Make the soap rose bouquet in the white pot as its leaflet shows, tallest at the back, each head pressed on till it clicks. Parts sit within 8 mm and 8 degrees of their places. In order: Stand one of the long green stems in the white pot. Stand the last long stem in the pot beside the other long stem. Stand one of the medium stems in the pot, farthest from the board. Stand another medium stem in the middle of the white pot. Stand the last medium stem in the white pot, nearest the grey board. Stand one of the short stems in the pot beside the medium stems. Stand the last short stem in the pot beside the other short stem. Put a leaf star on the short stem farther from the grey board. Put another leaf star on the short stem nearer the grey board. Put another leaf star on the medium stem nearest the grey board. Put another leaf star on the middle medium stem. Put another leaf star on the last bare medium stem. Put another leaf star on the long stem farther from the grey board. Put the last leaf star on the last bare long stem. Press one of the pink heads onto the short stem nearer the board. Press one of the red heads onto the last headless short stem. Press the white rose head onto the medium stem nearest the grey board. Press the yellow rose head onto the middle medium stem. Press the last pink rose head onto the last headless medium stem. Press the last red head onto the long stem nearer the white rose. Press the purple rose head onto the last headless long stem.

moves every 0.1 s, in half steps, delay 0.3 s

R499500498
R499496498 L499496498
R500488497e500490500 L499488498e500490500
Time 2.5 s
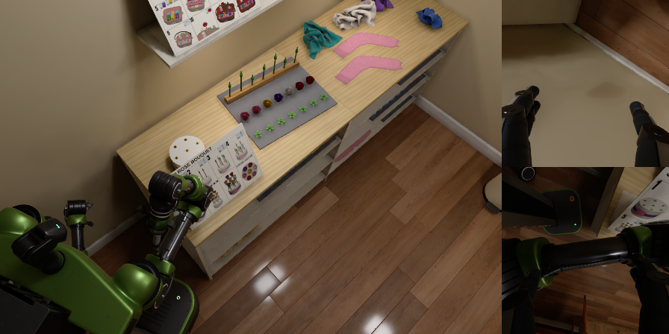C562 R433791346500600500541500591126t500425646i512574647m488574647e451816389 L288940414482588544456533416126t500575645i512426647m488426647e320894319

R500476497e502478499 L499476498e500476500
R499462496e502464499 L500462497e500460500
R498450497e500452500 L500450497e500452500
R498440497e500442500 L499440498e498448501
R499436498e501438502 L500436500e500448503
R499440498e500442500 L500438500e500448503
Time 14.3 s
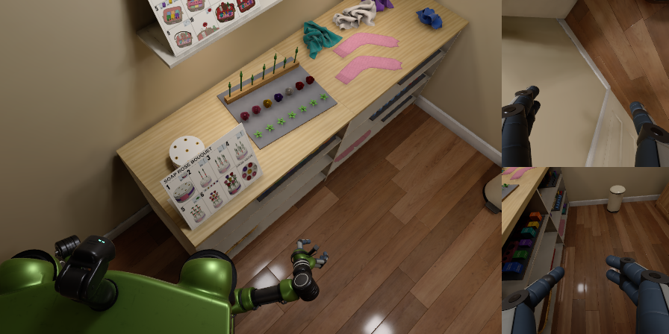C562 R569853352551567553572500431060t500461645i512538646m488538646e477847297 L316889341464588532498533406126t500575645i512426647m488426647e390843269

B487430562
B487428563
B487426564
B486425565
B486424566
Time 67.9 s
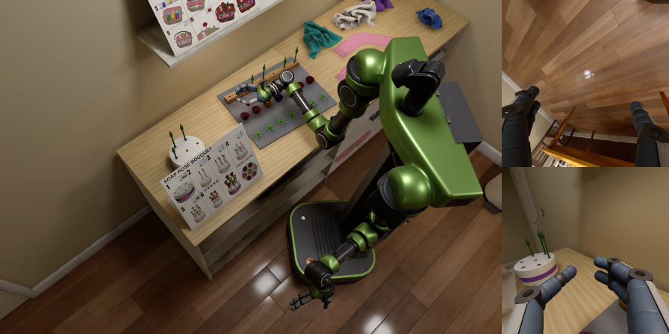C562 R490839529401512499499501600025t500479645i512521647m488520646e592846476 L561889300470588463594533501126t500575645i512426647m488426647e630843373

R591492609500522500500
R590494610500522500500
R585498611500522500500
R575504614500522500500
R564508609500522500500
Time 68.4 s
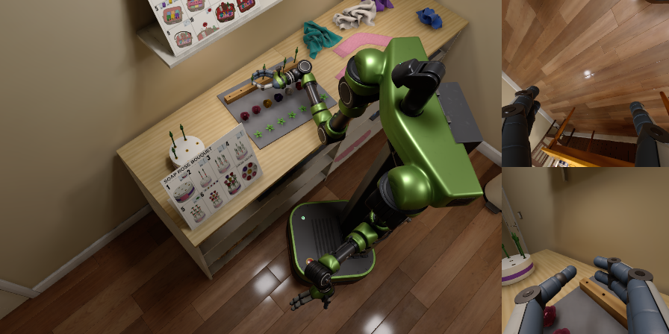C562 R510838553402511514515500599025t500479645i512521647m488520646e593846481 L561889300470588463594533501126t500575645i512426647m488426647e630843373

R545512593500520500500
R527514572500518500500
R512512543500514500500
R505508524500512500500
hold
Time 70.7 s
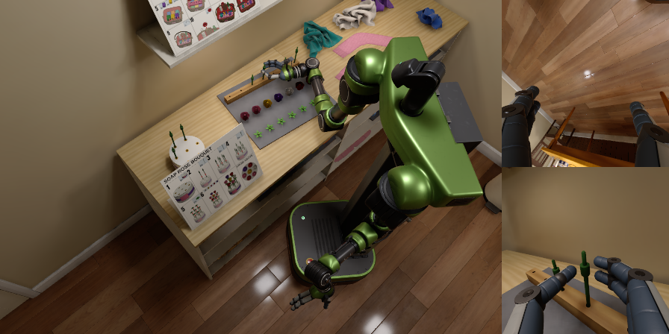C562 R521854583407511535535501594025t500479645i512521647m488520646e594843495 L561889300470588463594533501126t500575645i512426647m488426647e630843373

Rt500504500i500495500m500496500
R500498497503500500500t500504500i500494499m500496500
Rt500504500i500495500m500496500
Rt500504500i500495500m500496500
R502498499500500500500t500499500i500501500m500496500
Rt500499500i500500499m500496500
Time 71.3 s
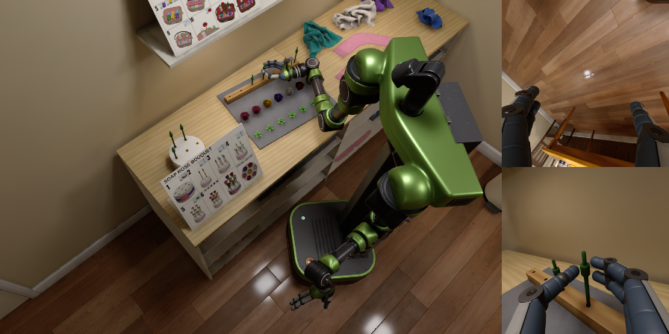C562 R521854583407511535535501594015t500483645i512515647m488516646e594843495 L561889300470588463594533501126t500575645i512426647m488426647e630843373

Rm500496500
Rm500496500
Rm500498500
Rt500508497i500495498m500495498
Rt500514494i500491497m500491496
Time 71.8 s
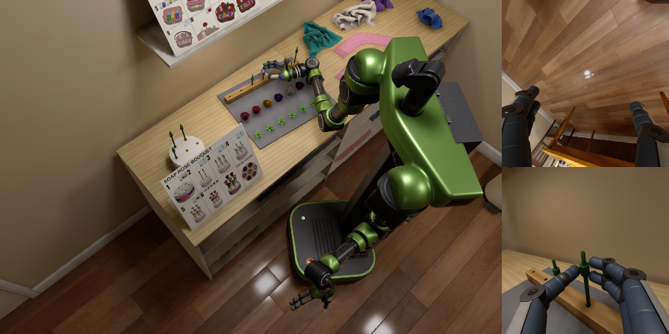C562 R521854583407511535535500594011t500484646i512513646m488511646e594843495 L561889300470588463594533501126t500575645i512426647m488426647e630843373

Rt500511496i500493498m500493497
Rt500511496i500491497m500491496
Rt500512495i500489496m500489495
R502494499t500514494i500488495m500488494
R502480499
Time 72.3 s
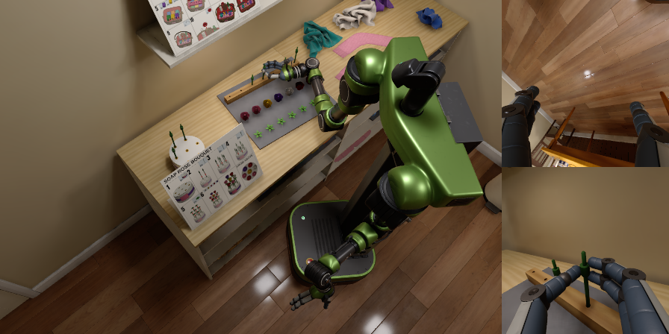C562 R521854583407511535535500594008t500486644i512512646m488510646e594843495 L561889300470588463594533501126t500575645i512426647m488426647e630843373

R500462497
R500446497
R501438494
R494440485500498500500
R482450468501494502500
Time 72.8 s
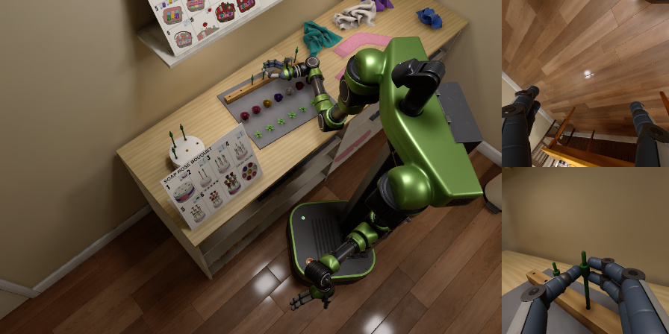C562 R521851583407511535535500594007t500486644i512512646m488509646e594843495 L561889300470588463594533501126t500575645i512426647m488426647e630843373

R461464442501490502500
R443476418500486500500
R430484400500482500500
R424488392500482500500
R422488391501482502500t500515494i500487495m500487495
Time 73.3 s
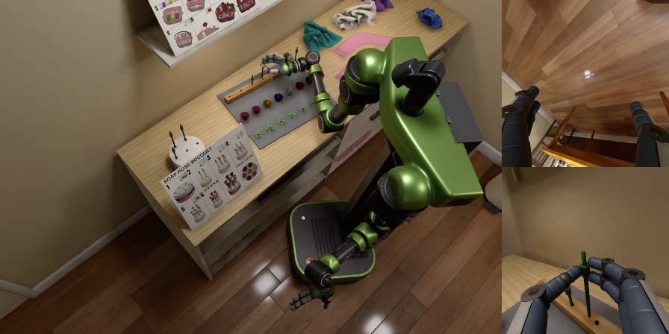C562 R518840578406511533533500594007t500486644i512512646m488509646e593843493 L561889300470588463594533501126t500575645i512426647m488426647e630843373

R422488391501482502500
R420488393500482500500
R420488393500482500500t500516493i500485494m500485493
R418488394498482501500t500519491i500484493m500483492
R419488395498482501500t500520490i500483492m500483491
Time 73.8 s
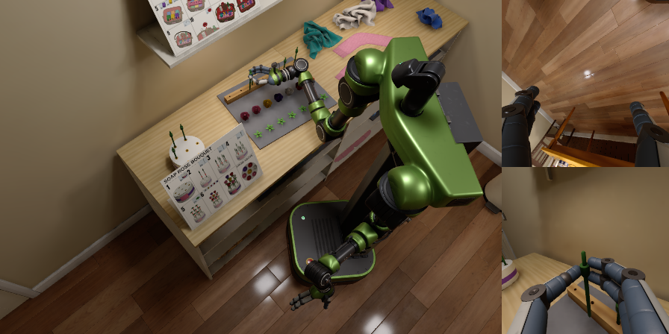C562 R501838556403511521521500598007t500487644i512512646m488509646e592845483 L561889300470588463594533501126t500575645i512426647m488426647e630843373

R419488395500482500500
R419488395500482500500t500519491
R417488395500480500500
R417488395500480500500
R418488397500482500500
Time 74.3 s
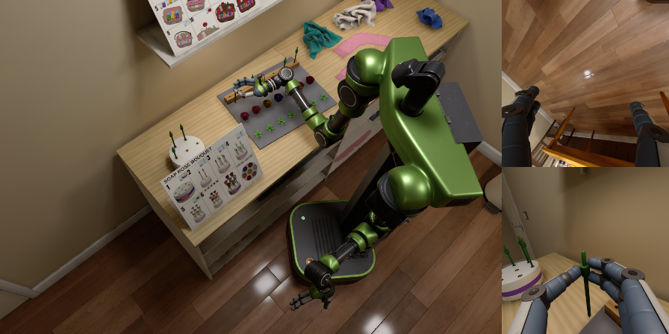C562 R483835533401511508508500600006t500487644i512512646m488509646e590846478 L561889300470588463594533501126t500575645i512426647m488426647e630843373

R418488397500482500500
R418488397500482500500
R417488395500482500500
R417488395501482502500
R418490397500482500500
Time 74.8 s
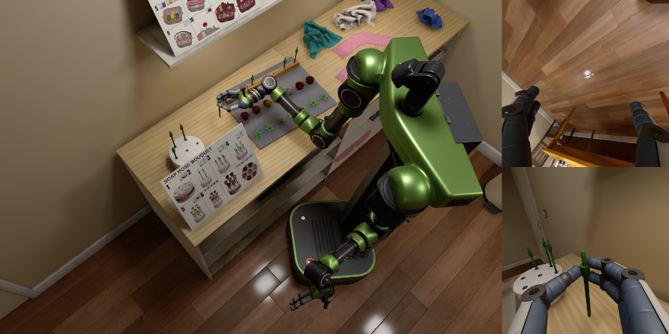C562 R463833509401512494494500600006t500487644i512511646m488509646e583845478 L561889300470588463594533501126t500575645i512426647m488426647e630843373

R418490397500482500500
R418490397500482500500
R420492400500482500500
R428492407500484500500
R441494425500486500500
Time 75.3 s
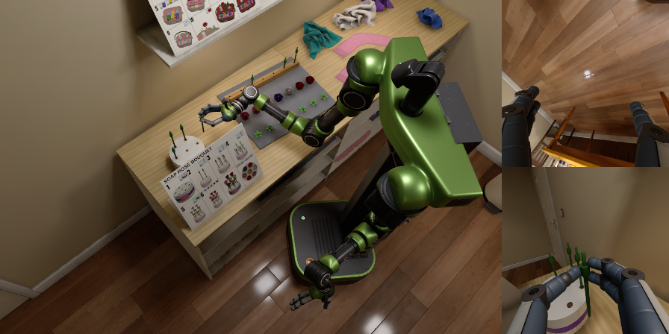C562 R447832488402512482482500598006t500487644i512511646m488509646e574843478 L561889300470588463594533501126t500575645i512426647m488426647e630843373

R456494443500486500500
R473496463500488500500
R485496479t500513495i500487494m500487494
R495498489500496500500t500512495m500488494
hold
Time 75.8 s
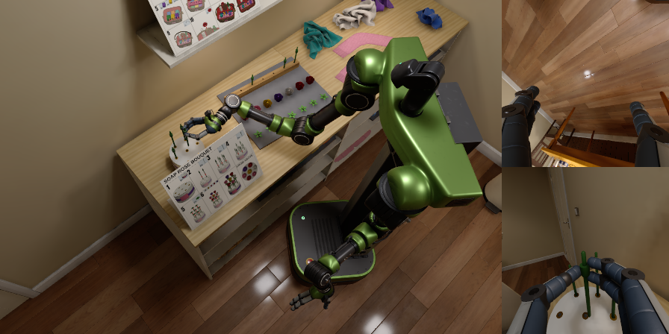C562 R431830469405512470470500595006t500487644i512511646m488509646e559838478 L561889300470588463594533501126t500575645i512426647m488426647e630843373

Ri500488495
hold
hold
hold
hold
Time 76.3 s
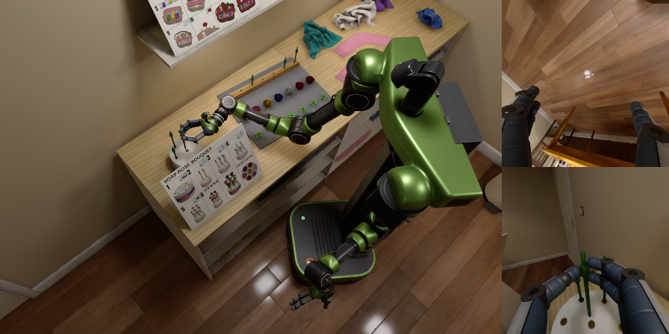C562 R429830467406511468467500595007t500486645i512511646m488509646e558837478 L561889300470588463594533501126t500575645i512426647m488426647e630843373

R502498503
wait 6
R503500498
R503504498
R503510498500498497500
R502512499502498496500
R503512500
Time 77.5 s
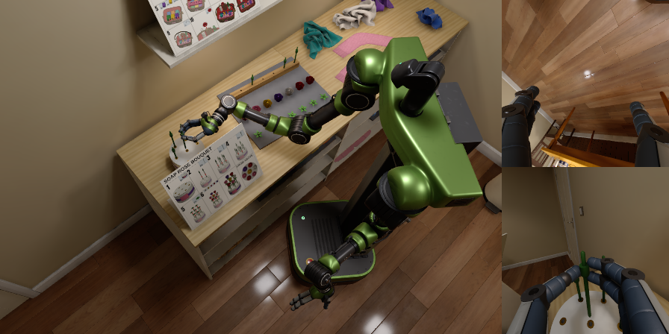C562 R429830467406512468467500595007t500486645i512511646m488509646e558837478 L561889300470588463594533501126t500575645i512426647m488426647e630843373

R503512500
R503512500502500499500
R502510499
R502508499
R502506499
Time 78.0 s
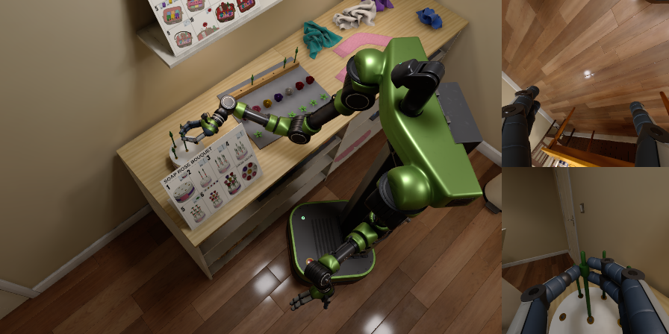C562 R430833467407514467467500594007t500486645i512511646m488509646e558837478 L561889300470588463594533501126t500575645i512426647m488426647e630843373

hold
R502502499
R502502499
R502502499
R503502500
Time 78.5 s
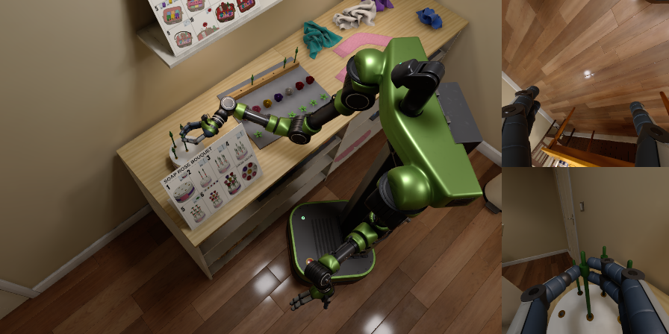C562 R429835467407514467467499594007t500486645i512511646m488509646e558837478 L561889300470588463594533501126t500575645i512426647m488426647e630843373

R503502500
R503506500
R502508499
R502510499
R502510499
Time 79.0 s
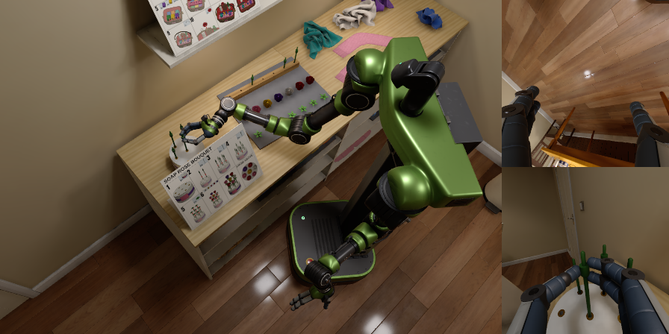C562 R429836467407514467467499594007t500486645i512511646m488509646e558837478 L561889300470588463594533501126t500575645i512426647m488426647e630843373

R503512500
R503512500
R503514500
R502512499
R502512499
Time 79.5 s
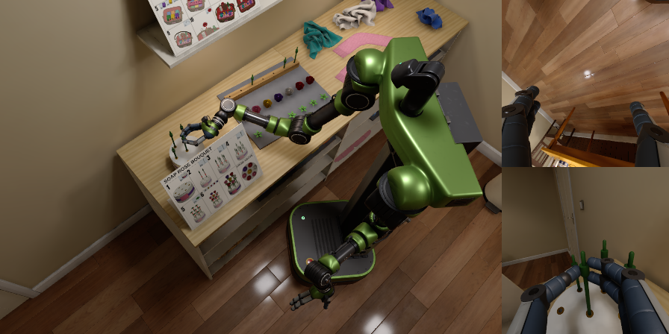C562 R429838467407514467467499594007t500486645i512511646m488509646e558837478 L561889300470588463594533501126t500575645i512426647m488426647e630843373

R502512499
R503514500
R503514500
R503512500t500513495i500487494
R502512499
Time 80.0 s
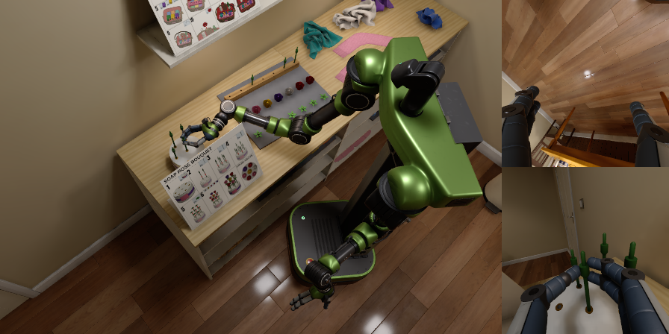C562 R429842467407514467467499594007t500486645i512511646m488509646e559837478 L561889300470588463594533501126t500575645i512426647m488426647e630843373

R502512499
R502512499
R502510499
hold
hold
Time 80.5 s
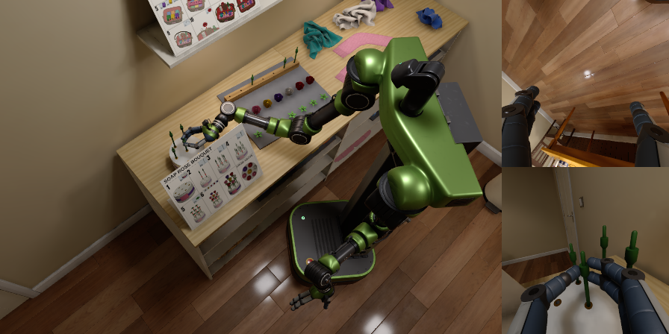C562 R429845467407514467467499594007t500486645i512511645m488509646e559838478 L561889300470588463594533501126t500575645i512426647m488426647e630843373

hold
Rt500510496i500490496m500491496
Rt500503499i500497499m500497499
Rt500499500i500501500m500501500
Rt500498500i500502500m500502500
Rt500497500i500503500m500503500
Rt500496500i500504500m500504500
